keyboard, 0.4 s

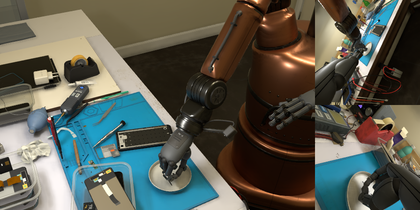R 45 631 523, 1 100 -9, -73 -6 -69, 0, tips 14 33 91, 16 45 92, 5 37 56, -9 35 50. L 342 531 595, -8 99 -13, 98 10 18, 24, tips 46 -87 62, 22 -120 81, 4 -128 85, -15 -121 82. Camera 1399, 0 62 78, 100 0 0

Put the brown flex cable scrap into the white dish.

R> f10 w1 ring 0 0 -1 L> x1
